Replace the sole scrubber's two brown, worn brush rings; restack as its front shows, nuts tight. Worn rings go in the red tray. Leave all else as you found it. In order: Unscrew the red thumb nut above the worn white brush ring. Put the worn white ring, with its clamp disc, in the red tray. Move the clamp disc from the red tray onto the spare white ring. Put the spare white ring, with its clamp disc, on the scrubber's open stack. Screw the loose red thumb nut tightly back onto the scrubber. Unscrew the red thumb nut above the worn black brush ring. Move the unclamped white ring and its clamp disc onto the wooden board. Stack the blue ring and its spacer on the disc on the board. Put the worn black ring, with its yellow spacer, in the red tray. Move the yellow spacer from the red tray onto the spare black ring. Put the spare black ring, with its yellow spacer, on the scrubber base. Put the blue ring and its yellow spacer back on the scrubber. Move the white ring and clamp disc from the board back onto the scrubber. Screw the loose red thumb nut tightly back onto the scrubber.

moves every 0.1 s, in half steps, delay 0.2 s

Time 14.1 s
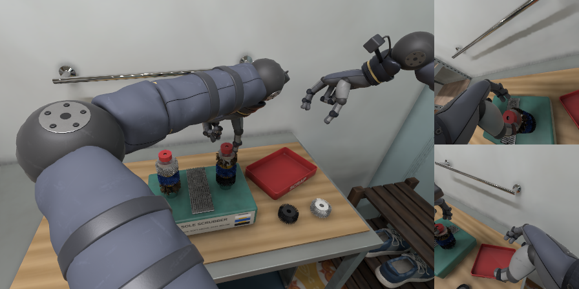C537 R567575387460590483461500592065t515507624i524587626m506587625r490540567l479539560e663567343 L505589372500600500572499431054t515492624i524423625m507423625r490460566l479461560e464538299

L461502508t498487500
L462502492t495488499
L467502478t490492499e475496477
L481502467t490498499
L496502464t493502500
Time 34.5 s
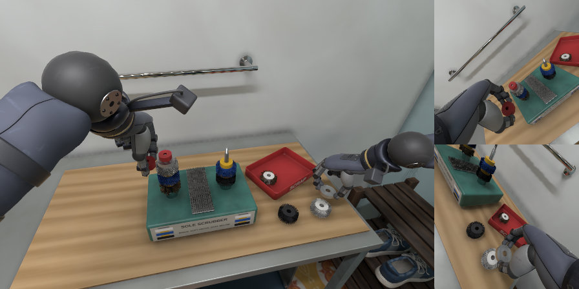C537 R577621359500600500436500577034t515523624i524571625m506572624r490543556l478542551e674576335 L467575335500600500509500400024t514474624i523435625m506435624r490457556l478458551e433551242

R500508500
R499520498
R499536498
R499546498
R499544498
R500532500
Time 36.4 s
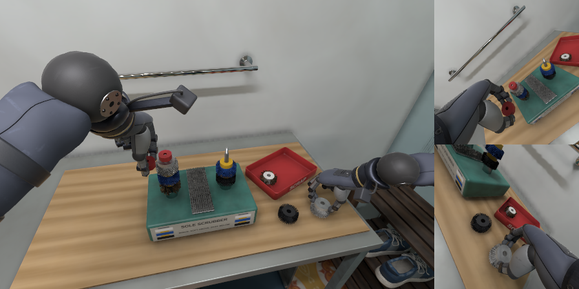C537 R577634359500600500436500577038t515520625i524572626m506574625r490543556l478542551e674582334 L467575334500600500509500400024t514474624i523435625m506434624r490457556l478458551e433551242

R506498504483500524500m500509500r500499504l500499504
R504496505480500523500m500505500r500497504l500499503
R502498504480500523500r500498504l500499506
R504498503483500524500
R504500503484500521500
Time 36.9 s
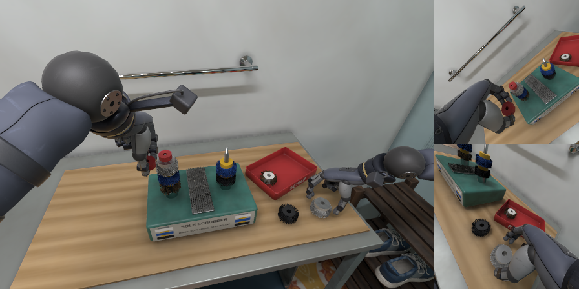C537 R577633359480597483436500577063t515507625i524586626m506586625r490541561l478540554e680580328 L467575334500600500509500400024t514474624i523435625m506434624r490457556l478458551e433551242

R503510501489500514500r500500502
R503522501
R500526500
R497524499r500501501
R499516498
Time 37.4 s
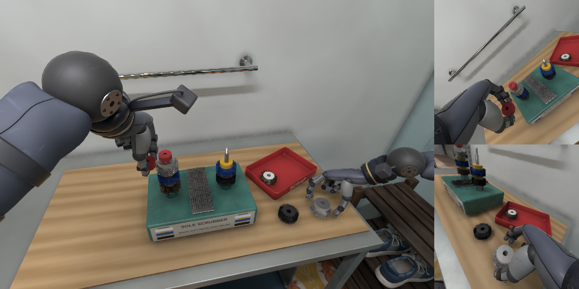C537 R577635359466590472436500577065t515507624i524586626m506586625r490539565l478539559e683581325 L467575335500600500509500400024t514474624i523435625m506434624r490457556l478458551e433551242

hold
hold
Lm500505499
hold
hold
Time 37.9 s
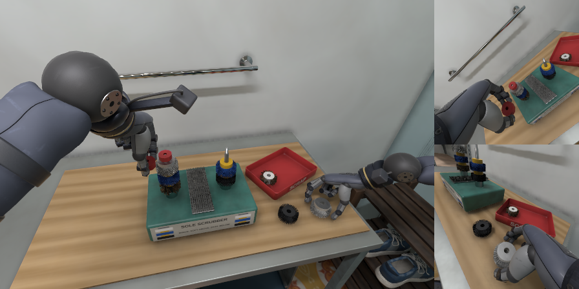C537 R577638359467590472436500577065t515506624i524586626m506586625r490540566l478539559e683582325 L467575335500600500509500400024t514474624i523435625m506434624r490457556l478458551e433551242

hold
Rt500508500i500493500m500492500
Rt500512500i500489500m500488500
Rt500511500i500489500
Rt500502500i500500499m500499500
Rt501507499i499501499m500498499r500500498l501501498
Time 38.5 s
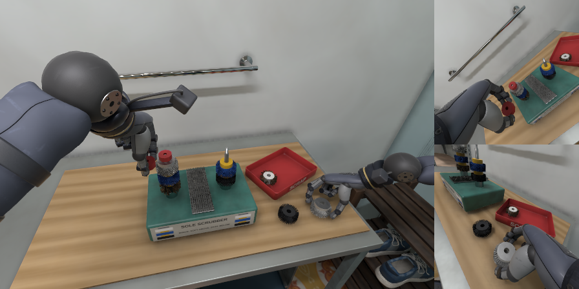C537 R577638359467590472436500577053t515512625i524580626m506580625r490540566l478539559e683582325 L467575335500600500509500400024t513474624i523435625m506434625r490457556l478458551e433551242

Rt501513498i499498499m500496498r500500497
R500494500i499496500m500494499l501501497
R500484500t500514498i500492499m500490498r500500497
R498464501r500500497l500500498
R492442502r500500497l500500498
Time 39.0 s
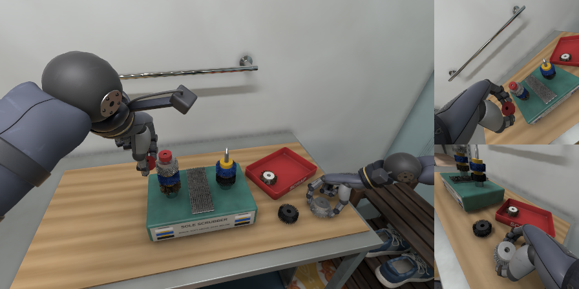C537 R577638359467590472436500577049t516516624i523579625m506580625r490540564l479540557e683582325 L467575335500600500509500400024t513474624i523435625m506434625r490457556l478458551e433551242

R475428503r500500497l500500498
R447424506l500501498
R428426508r500501497l500501498e445490556
R419430511e434488561
R419432511l500501498e429484559
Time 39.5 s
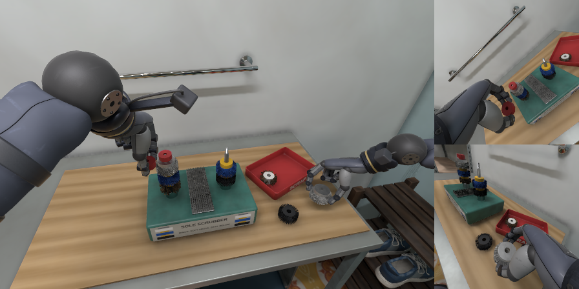C537 R571623360466590472436500577048t515515624i524578625m507579625r490540560l479540554e680579329 L467575334500600500509500400024t513474624i523435625m506434625r490457556l478458551e433551242

R419430511r500501498
R418430509
R418430509
R418432509r499502499
R418432509
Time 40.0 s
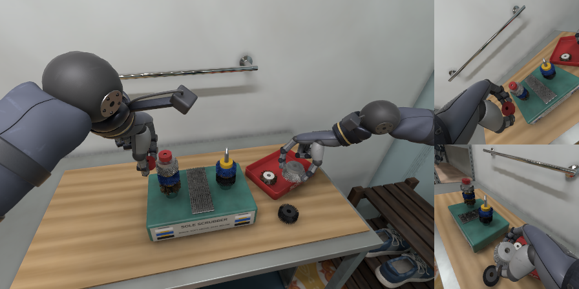C537 R549604362467590472436500577048t515515624i524578625m507579625r490542556l478542551e660574345 L467575335500600500509500400024t513474624i523435625m506434625r490457556l478458551e433551242

R419432511
R417432512
R414444511
R410464511 Lm500506498
R419482508
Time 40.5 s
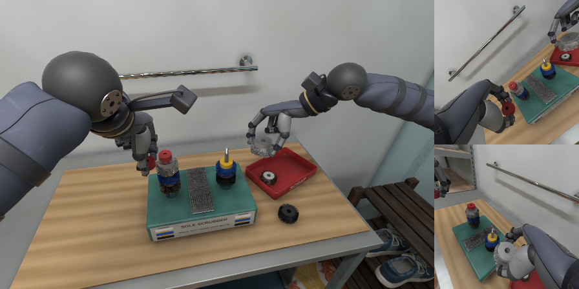C537 R528587365467590472436500577048t515515624i524578625m507579625r490543556l478542551e636565353 L467575335500600500509500400024t513474624i523435625m506434625r490457556l478458551e433551242

R439496508
R462508505501502502500
R484516503
R498516501
hold
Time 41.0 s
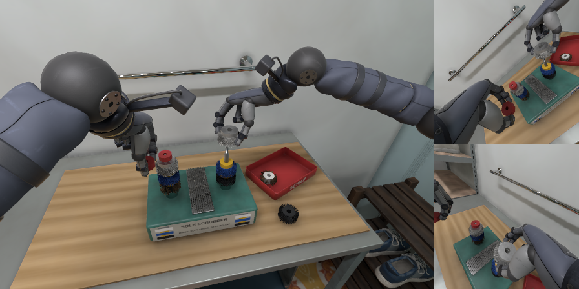C537 R507581367467590472436500577048t515515624i524578625m507579625r490543556l478542551e617561354 L467575335500600500509500400024t513474624i523435625m506434625r490457556l478458551e433551242

R502502499
hold
hold
R500500500
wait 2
R500506496
R499512494
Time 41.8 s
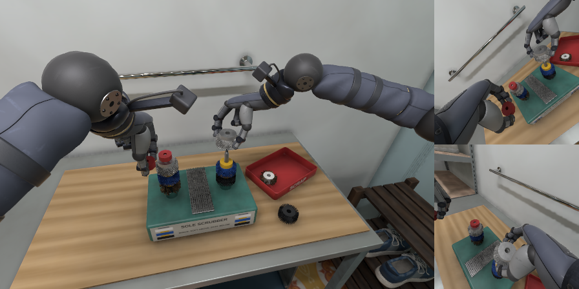C537 R507583367466590472436500577048t515515624i524578625m507579625r490543556l478542551e617562354 L467575335500600500509500400024t513474624i523435625m506434625r490457556l478458551e433551242

R499520498
R500526500
R502530499
R502530499
R500530500
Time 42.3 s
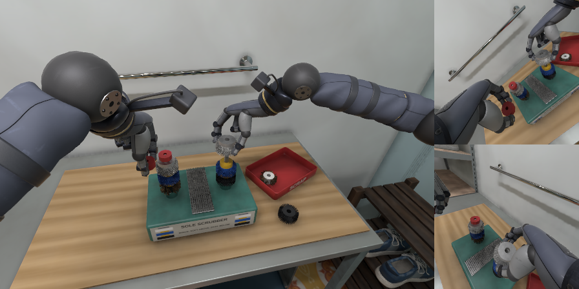C537 R506588366466590472436500577048t515515624i524578625m507579625r490543556l478542551e617564354 L467575335500600500509500400024t513474624i523435625m506434625r490457556l478458551e433551242

R500530500
R500526500
R499520498
R499510498
Rt502514498i499494500
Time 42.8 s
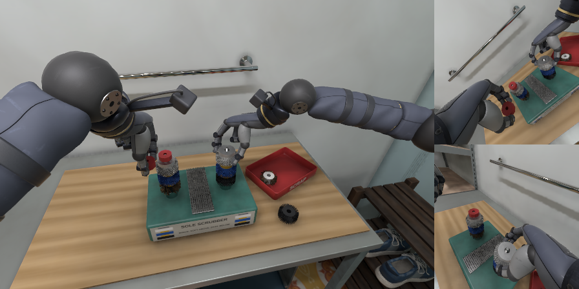C537 R506596366466590472436500577048t515515624i524577625m507579625r490543556l478542551e618569354 L467575335500600500509500400024t513474624i523435625m506434625r490457556l478458551e433551242

hold
Lt503487497m500507497
hold
hold
Rt501507499i500497499m500495499
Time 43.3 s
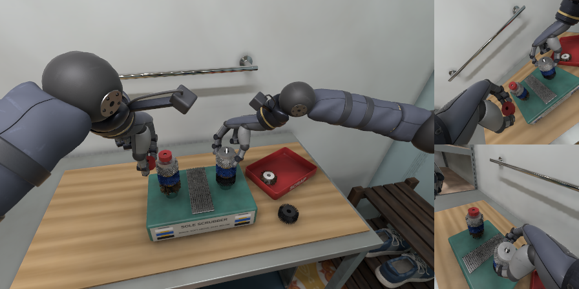C537 R506597366466590472436500577048t515515624i524577625m507579625r490543556l478542551e618569354 L467575335500600500509500400024t514474624i523435625m506434625r490457556l478458551e433551242

Rt499500500i500499500m500499500
R500498500t500499500i500502500m500502500
R502498499t500498500i500503500m500503500 Lt500486497m500505498
R509494505t501497500i500504500m500504500
R520490513t501493500i500507500m500507500r500499502l500499501 L503500501
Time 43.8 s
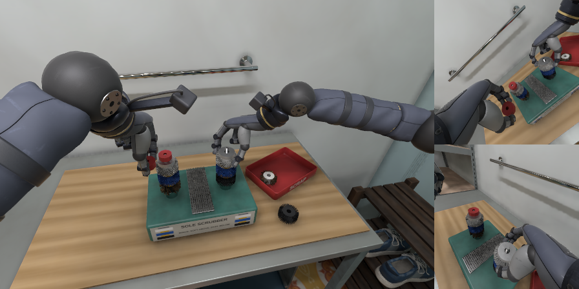C537 R506597366466590472436500577051t514513624i524579625m507581625r490543556l478542551e618569354 L467575335500600500509500400024t515474624i523435625m506435624r490457556l478458551e433551242

R537484526t501494500m500504500r501496503l500500503 L510500506500496500500
R552476534r500499505l500499503 L520502514500492500500
R573470535500506500500t500499500r500499503l501497504 L539506530500484500500e510474542
R589468532500512500500r500501505l501498505 L558510545500476500500
R598466528500516500500r500499505l500500503 L574510555501468502500
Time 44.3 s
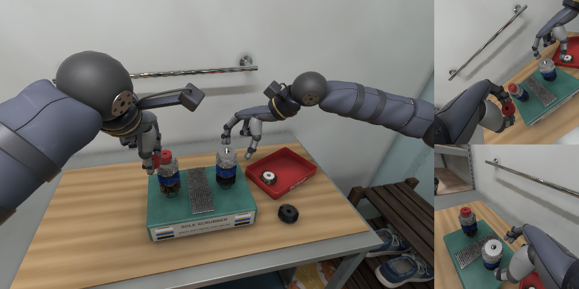C537 R515593372466590473437500577064t515507624i524586625m507586625r490541560l478541554e624568354 L470575337501600500514500401024t514474625i523435625m506434625r490457556l478458551e433550244

R599468525500516500500r500499505l500501503 L582512562500464500500
R598468523499514498500r500500502l500500502 L585514565500462500500
R598466523499514498500r500500501 L585514565500462500500e565462615
R598466523500516500500 L582514562500464500500e574466606
R596468522500514500500l501500500 L576512559500466500500e578476595
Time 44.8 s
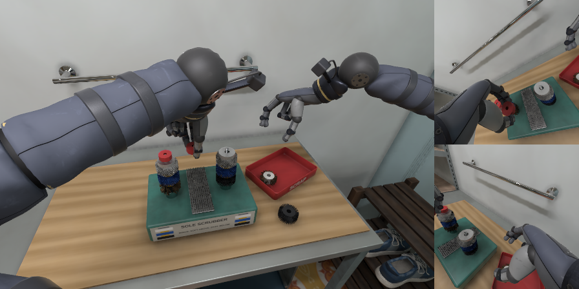C537 R542584380463590478448500586065t515507624i524586625m507586625r490540566l478539559e645565351 L490579353500600500544500410024t514474625i523435625m506434625r490457556l478458551e442540270

R585472519497512499500 L562514545501472502500e567486574
R571474517500512500500 L543514533503480501500
R548482512500508500500 L521518516502490499500
R528488506499504498500 L507520505
R510494502 L500514500
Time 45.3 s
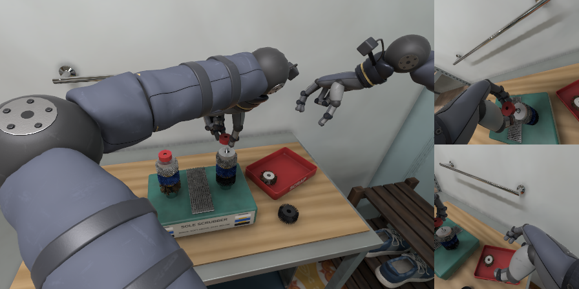C537 R564576386460590483460499592065t515507624i524586625m507586625r490540566l479539559e663562344 L506583366500600500565500424024t514474625i523435625m506434625r490457556l478458551e460534293

R503498501
hold
L500500500
Lt503486496m500506498
hold
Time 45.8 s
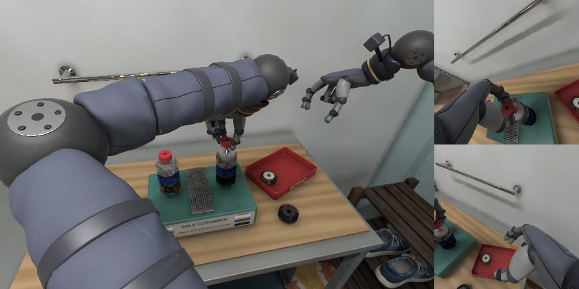C537 R567575387460590483461500592065t515507624i524586625m507586625r490540566l479539559e665562342 L507585367500600500565500424024t514474625i523435625m506434625r490457556l478458551e461536295

hold
L500500500
L501502502
L501508502
L500512500
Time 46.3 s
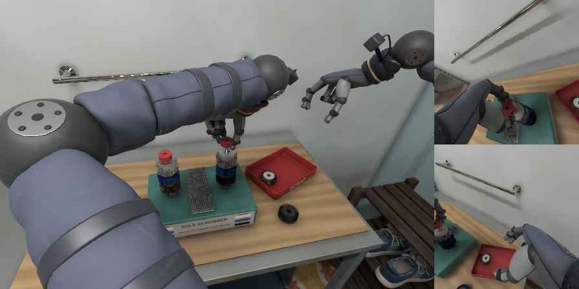C537 R567575387460590483461500592065t515507624i524586625m507586625r490540566l479539559e665562342 L507585367500600500565500424024t515474624i523435625m506434625r490457556l478458551e461536295

L500512500t501487497
L500510500
L500510500
L500508500
L500506500
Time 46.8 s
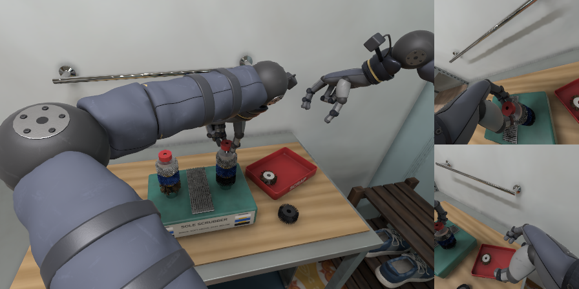C537 R567575387460590483461500592065t515507624i524586625m507586625r490540566l479539559e665562342 L507588367500600500565500424024t514474624i523435625m506434625r490457556l478458551e461537295

L500504500500506500500
L500500500500540500500
L500502500500576500500e449516456
L499502498500592500500
L499502498500594500500
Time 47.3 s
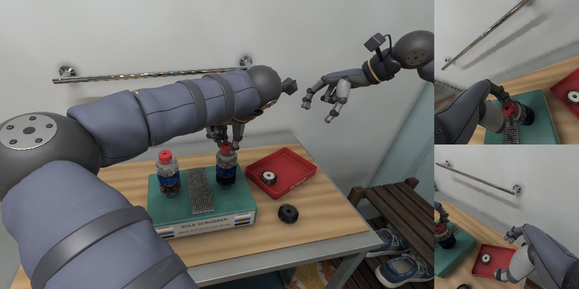C537 R567575387460590483461500592065t515507624i524586625m507586625r490540566l479539559e665562342 L507589367500600500548500412024t514474624i523436625m506435625r490457556l478458551e458539294

L500502500500594500500
L500502500499592498500
L498502501499590498500
L498502501500588500500t500486496e495534503
L498502501500590500500
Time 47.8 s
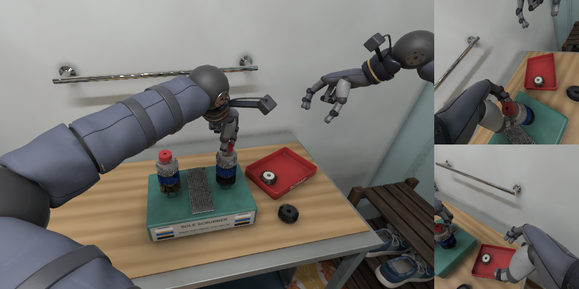C537 R567575387460590483461500592065t515507624i524586625m507586625r490540566l479539559e665562342 L507589367500600500472499404024t515474624i523436625m506435625r490457556l478458551e447547283

L498502501500594500500
L498500501502568499500
L501500502502530499500
hold
Lt498486497m500504499
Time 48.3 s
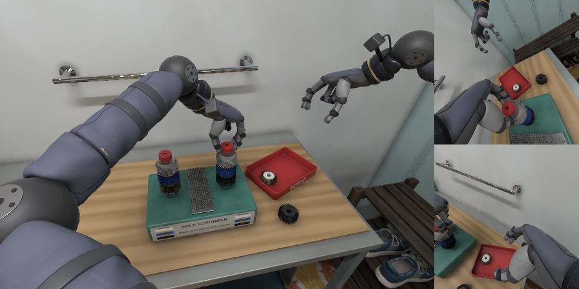C537 R567575387460590483461500592065t515507624i524586625m507586625r490540566l479539559e665562342 L507589367501600501412501453024t515475624i523435625m506435624r490457556l478458551e449556288

L499500503498500501500
hold
hold
L500500500500500500500
hold
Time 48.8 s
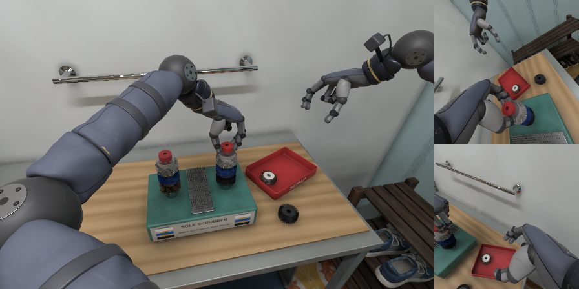C537 R567575387460590483461500592065t515507624i524586625m507586625r490540566l479539559e665562342 L507589367501600500411501454024t515475624i523435625m506435625r490457556l478458551e450557289

hold
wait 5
Lt499488497i500506498
Lt500495499i500502499m500502499
L499500503t500501500i500499500m500499500
L499500503501500502500t500502500i499498500m500498500
